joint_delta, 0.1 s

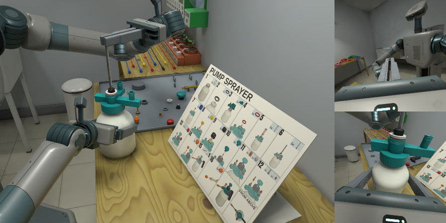R joints 56 23 -77 118 -117 37 -1, 456 188 93, 1 91 -42, 100 -1 0, 117. L joints 54 51 -34 102 158 -84 -61, 458 188 369, -47 -88 0, -88 47 0, 7. Torso joints 631. Base. Camera 836 -485 593, -25 82 -51, 96 29 0

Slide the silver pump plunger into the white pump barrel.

R500500500500500501501490 L485490519500488493509494 B500500500
